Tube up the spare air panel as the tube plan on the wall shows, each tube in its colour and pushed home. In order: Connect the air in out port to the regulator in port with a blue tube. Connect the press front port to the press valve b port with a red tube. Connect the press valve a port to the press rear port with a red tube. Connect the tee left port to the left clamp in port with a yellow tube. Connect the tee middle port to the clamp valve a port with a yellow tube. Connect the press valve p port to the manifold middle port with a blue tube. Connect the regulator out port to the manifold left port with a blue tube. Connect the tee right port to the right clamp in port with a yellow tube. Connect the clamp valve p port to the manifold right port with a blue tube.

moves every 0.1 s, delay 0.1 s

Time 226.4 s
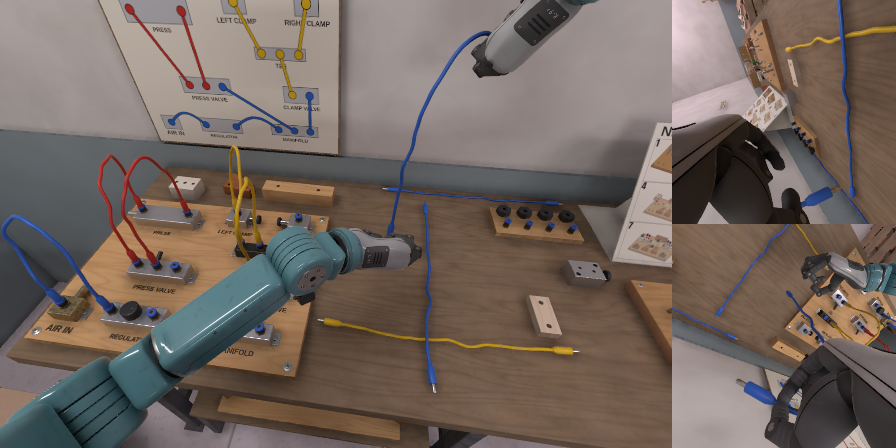C545 R554537374499531595444579474000t518537607i519552608m506546562e610538296 L525609347523546586403499526014t517473606i518433608m506456574e435597270 E493546

L504499515501500500500
L502500507
hold
L500500500
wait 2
L500502504499500501500t501499500
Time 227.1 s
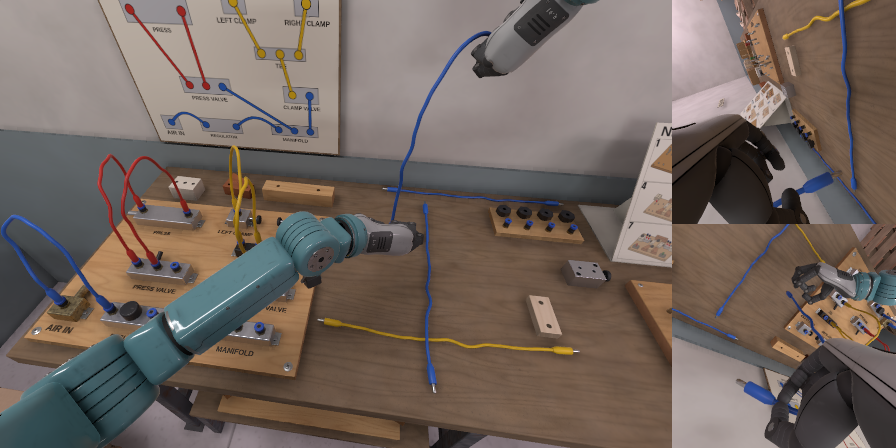C545 R554537374499531595444579474000t518537607i519552608m506546562e610538296 L527608353523545586403499526014t517473606i518433608m506456574e438593275 E493546

L501504508t501497500i500503500
L502504513499500501500t500497499i500503498
L503504515499500501500t500492497i501508496m500500498
L503502514t500497500i500502500m500500501
L502500510500500501500t501496499i501505499m500500499
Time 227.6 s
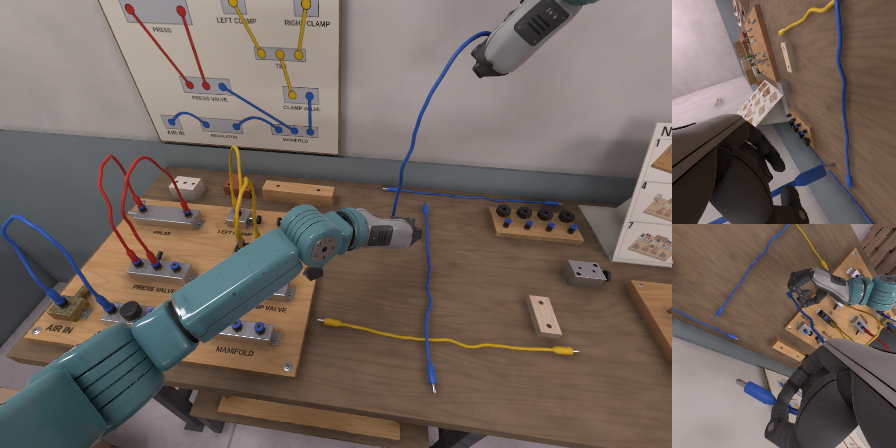C545 R554537374499531595444579474000t518537607i519552608m506546562e610538296 L528610358522547586403498526008t517470605i518437606m506456573e440589278 E493546

Lt500503502i500500502m500500501
L500500501t500499501i500504501
Lt500498501
Lt500496500i500504500
Lt500496500i501505500
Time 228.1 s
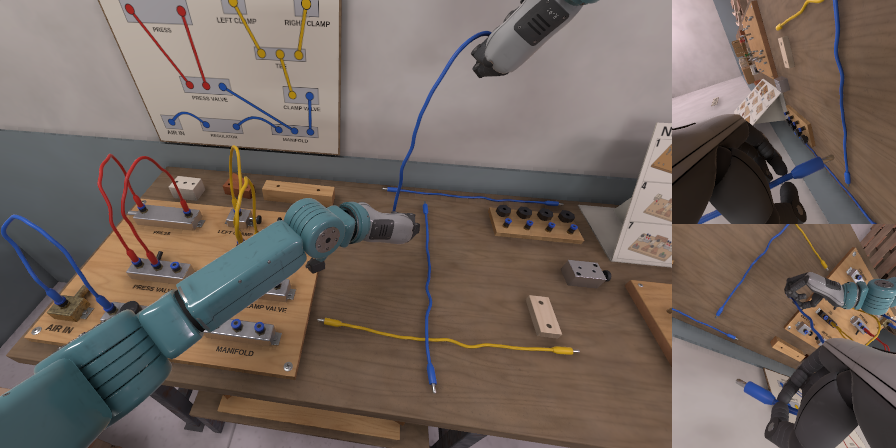C545 R554537374499531595444579474000t518537607i519552608m506546562e610538296 L528610360521547586403497526003t518467606i518441608m506457574e442587279 E493546

Lt500497500i501505500
Li501505500
Lt500497500i501505500
Li501506499
Lt500498498i500503498
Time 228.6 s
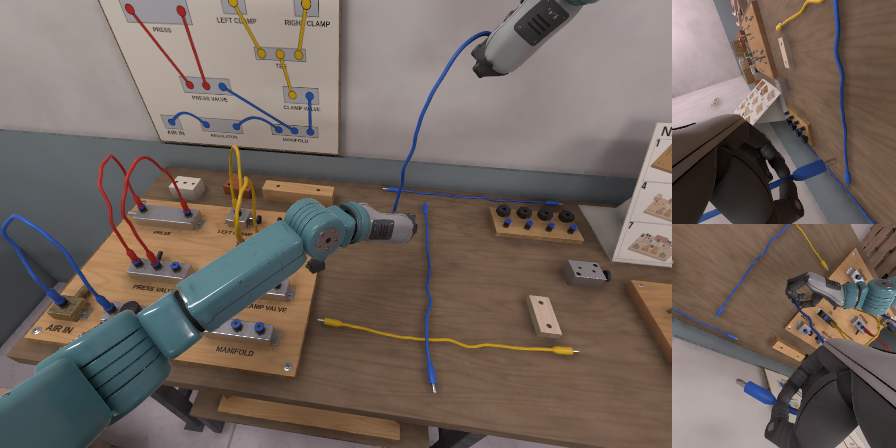C545 R554537374499531595444579474000t518537607i519552608m506546562e610538296 L528610360521547586403497526000t518464608i519446609m506457574e442587279 E493546

Lt501487492i502512491m500500498
Lt503478486i504519485m500500497
Lt503475482i505522481m500500497
L500499500t503476483m500500497
L500495500i505521483m500500497
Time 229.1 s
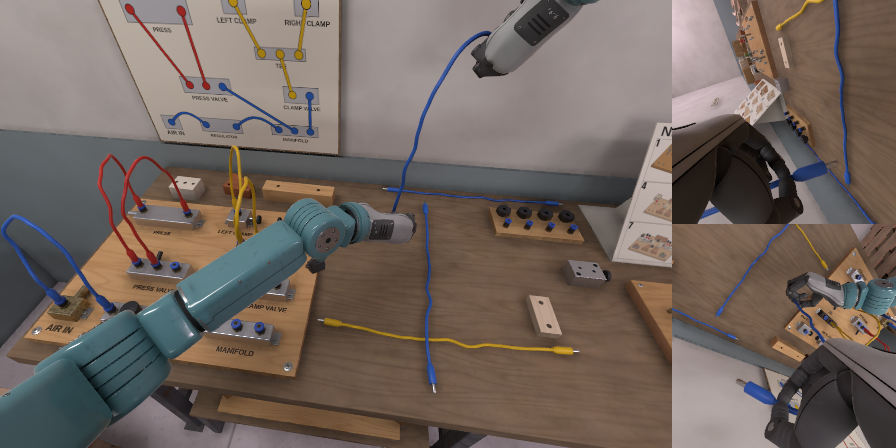C545 R554537374499531595444579474000t518537607i519552608m506546562e610538296 L528610360521547586403497526000t519461606i519449607m506457571e442587279 E493546

L499487500m500500497
L497476499500499500500m500500497
R499500499 L495465499m500500497
R496501498499500502500 L493453499500498499500m500500497
R492503496498500504500 L491445498m500500497
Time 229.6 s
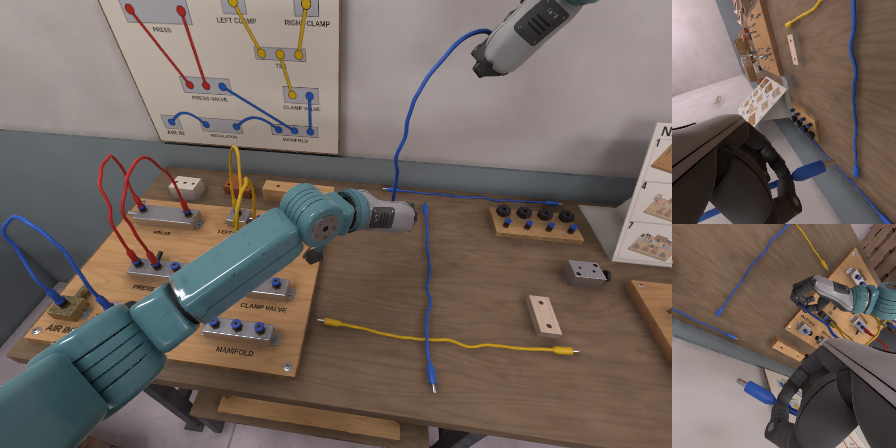C545 R554537374499531595444579474000t518537607i519552608m506546562e610538296 L527601360521547586403497525000t518461606i519449607m506456567e440585281 E493546

R484505492497500507500 L486445497500498499500
R477507489495500510500 L479450496m500499498
R468510485493499514500e499506501 L470460493499498500500
R462512482492500518500 L461470491499498500500m500499499
R458514479491500520500 L451479489500498499500
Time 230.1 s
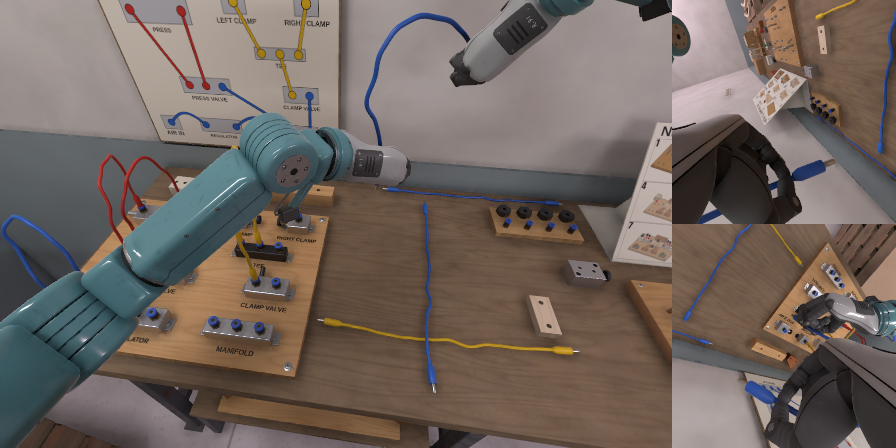C545 R544540369494537593433567468000t518537607i519552608m506546562e608540297 L517575357518547586402498522000t518461606i519449607m507456563e432577285 E493546

R457515478490500521500 L443486487e456503485
R457518479490499521500 L438490486500498500500
R459521480490499521500 L438491486500498500500
R464525481491500521500 L439491486499498500500
R468527483491500520500 L441492487
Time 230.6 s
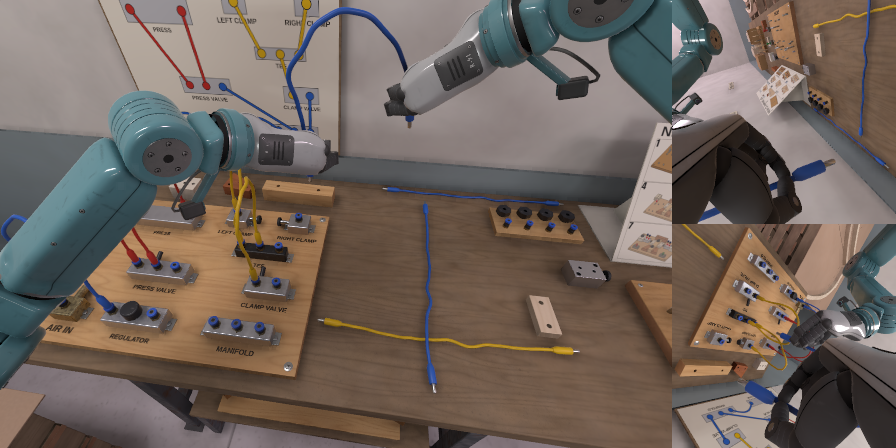C545 R522550358478548585415532459000t518537607i519552608m506546562e606549298 L488567350516547587402499518000t518461606i519449607m507455563e409577277 E493546

R474526487493500516500 L449493489500499499500
R480523490494499513500 L459494491500499499500
R487516494496499509500 L471497494
R492510496497500506500 L482498496500499500500
R496505498 L492499498
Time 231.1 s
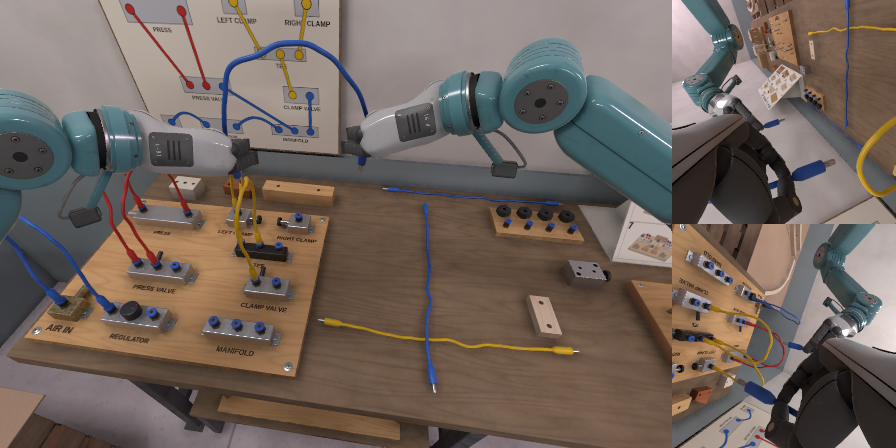C545 R508562350464551578410502457000t518537607i519552608m506546562e606562295 L464563344515547587401500516000t518461606i519449607m507455563e391574263 E493546

hold
hold
L500500501
hold
R499502500501499500500 L497502499500499500500
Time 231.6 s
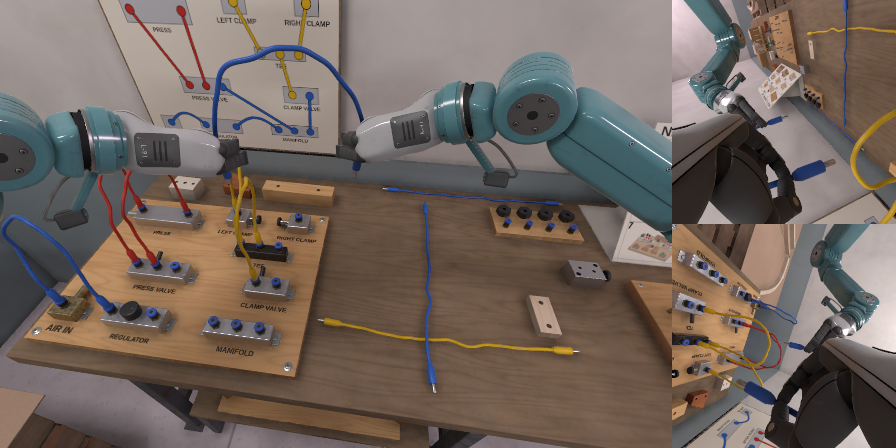C545 R508563350463551578410500457000t518537607i519552608m506546562e605562295 L462563344514547587401500516000t518461606i519449607m507455563e390574263 E493546

R496506500501497500500 L493506498499496500500
R491514500501493499500 L484512495499492500500
R484523500501489498500 L474519491499487499500
R478531500501485498500 L466526488498482499500e486513466
R474537500502482497500 L460530487498479499500
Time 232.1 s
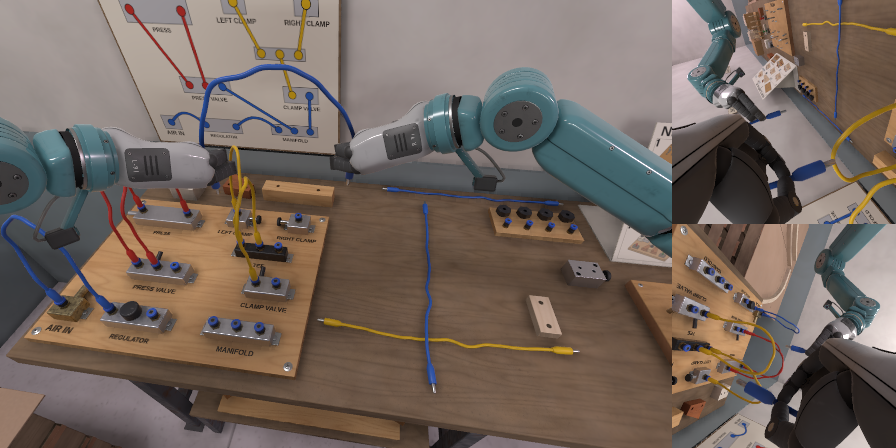C545 R504569350457550575414502449000t518537607i519552608m506546562e603565296 L455568342504548588400501505000t518461606i519449607m507455563e387576257 E493546

R472542500502480497500 L458533488498477500500
R470543500503479497500 L459535491498476500500
R469543500503479497500 L463538498498476499500
R469542500503479497500 L468542506498477499500
R472540500503480497500 L472546514498479499500
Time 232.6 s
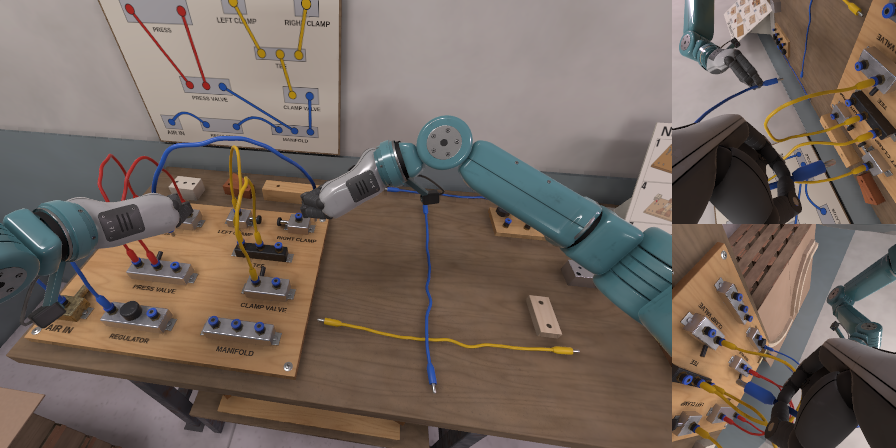C545 R488590349435551557438508422000t518537607i519552608m506546562e588574300 L434585336471551581406502465000t518461606i519449607m507455563e384584238 E493546

R476534500502483497500t501514492i503487491 L476548519498481500500
R481526501502487497500t501513493i503488492 L479546521499486500500
R487518501502492498500t501515491i503486490 L482542521500491500500
R493510500501496499500t501513493i503488492 L486534517
L491523513500498501500
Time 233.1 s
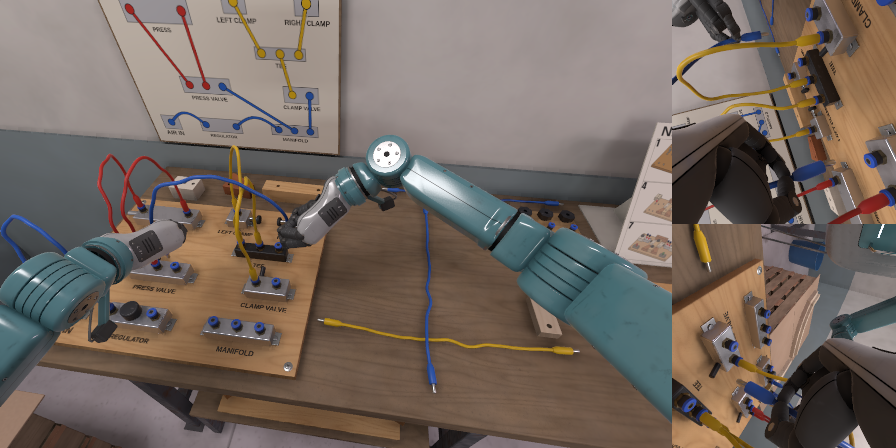C545 R476606348424552539462513409000t518537607i519552608m506546562e569577303 L420609345449554568421502439000t518461606i519449607m507455563e394596236 E493546

L494513508
L498506503500500500500
hold
L500500500
hold
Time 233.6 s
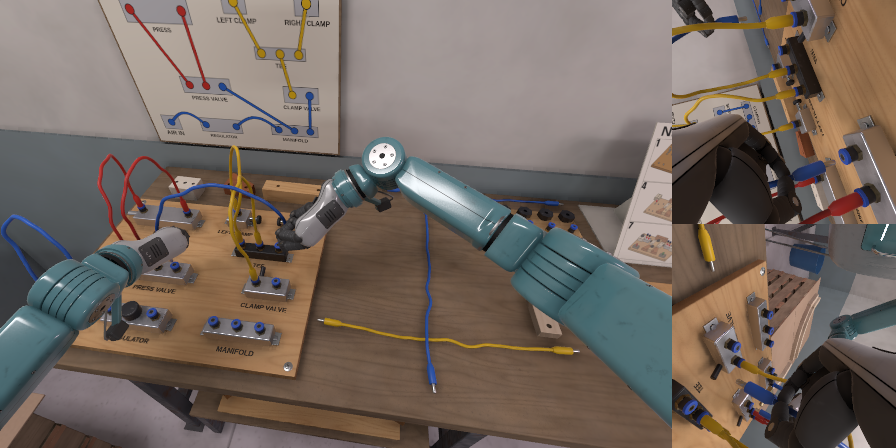C545 R475607348424552539463514408000t518537607i519552609m506546562e568577303 L417616348448553567422502438000t518461606i519449607m507455563e396597236 E493546

R500500501500499500500
hold
R500500500 L500500500
L501502500
L501505500
L501507499
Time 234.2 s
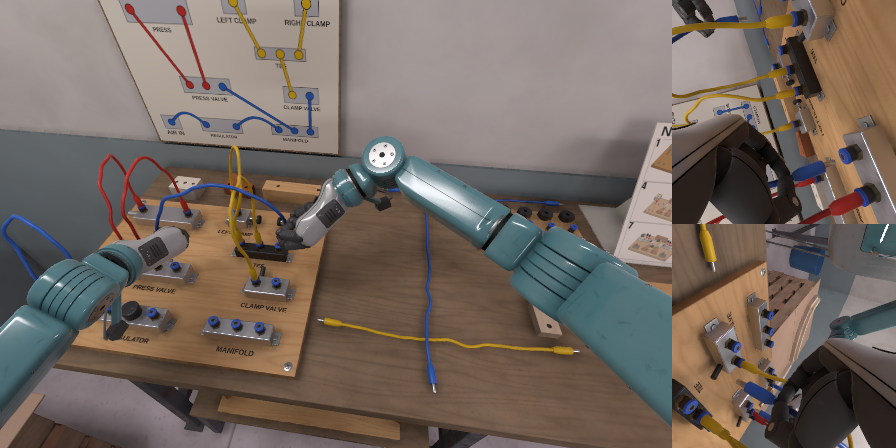C545 R475607348423552538464514408000t518537607i519552609m506546562e568577303 L417616348448553567422502438000t518461606i519449607m507455563e396597236 E493546

L501507499
L500506500
hold
L500502500
hold
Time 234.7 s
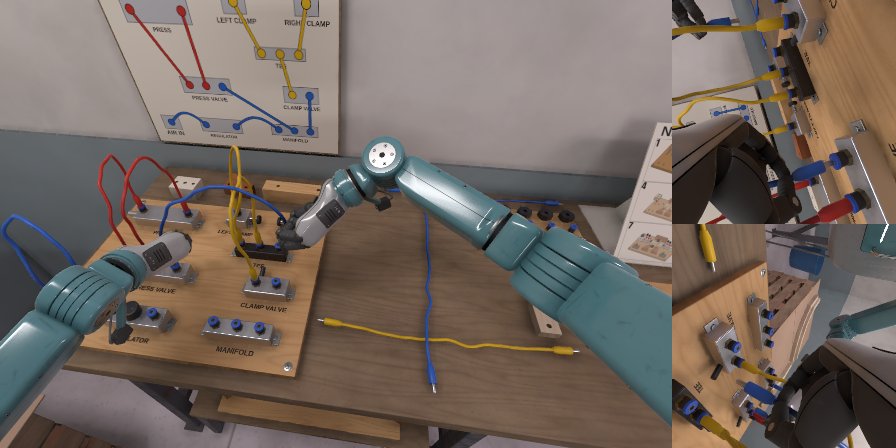C545 R475607348423552538464514408000t518537607i519552609m506546562e568577303 L417619348448553567422502438000t518461606i519449607m507455563e397598236 E493546

hold
hold
L499504500498500499500e501501500
L499507500497500498500
L499507500
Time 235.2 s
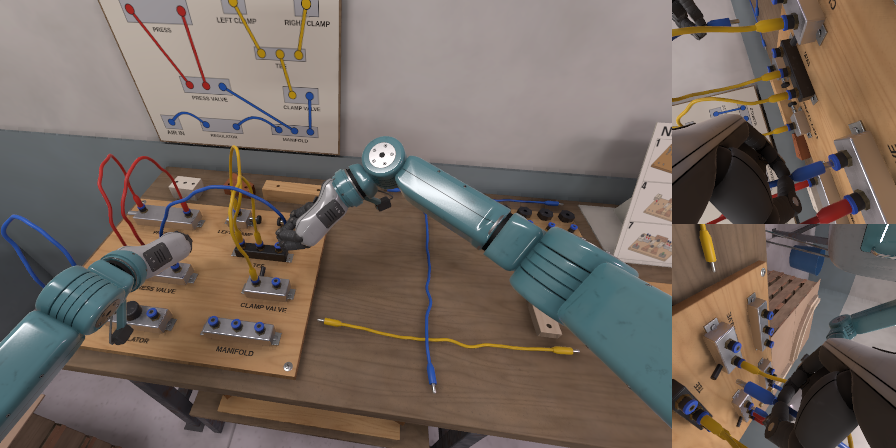C545 R475607348423552538464514408000t518537607i519552609m506546562e568577303 L417619348449554567421502438000t518461606i519449607m507455563e397598236 E493546

L499507500
L499511499499500500500
L499515498
L499517498
L499521497498500500500
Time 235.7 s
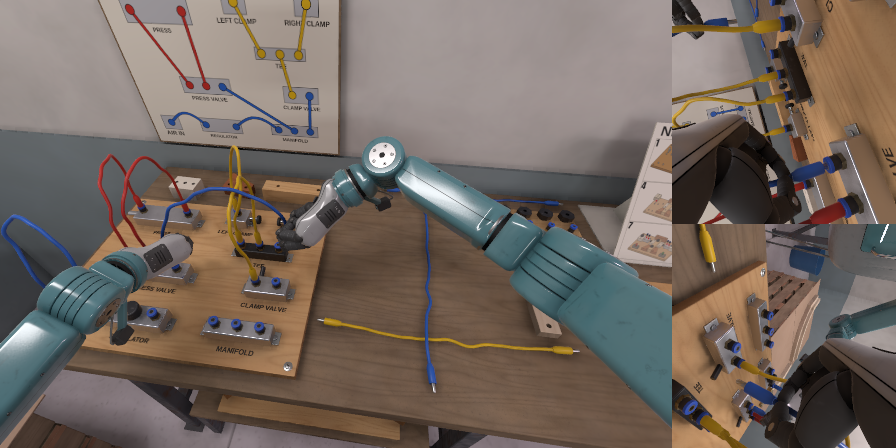C545 R475607348423552538464514408000t518537607i519552609m506546562e568577303 L417621348449555566421502438000t518460605i519448607m507455563e397599236 E493546

L498521497t504478485
Li505521484
hold
hold
L499508499499500500500
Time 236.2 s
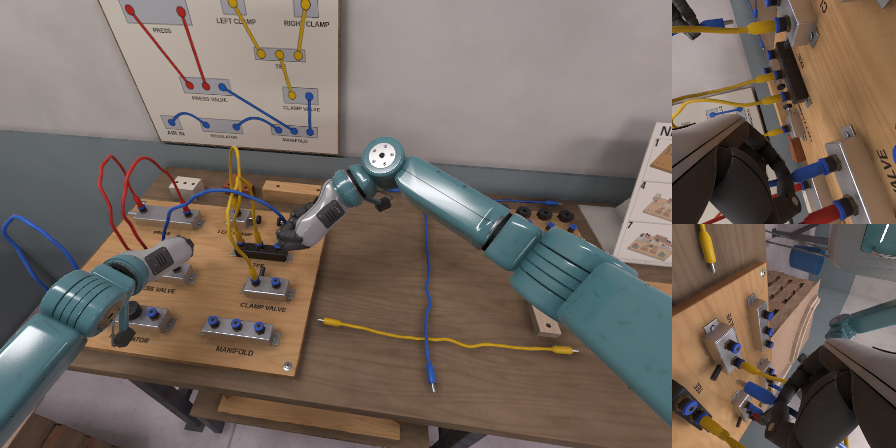C545 R475607348423552538464514408000t518537607i519552609m506546562e567577303 L417622348450555567421502439000t518460605i519448607m507455563e397599236 E493546

L500500500
L500497500500500500500
L500496500
Lt503479486i505520485
Lt503483489i504517488
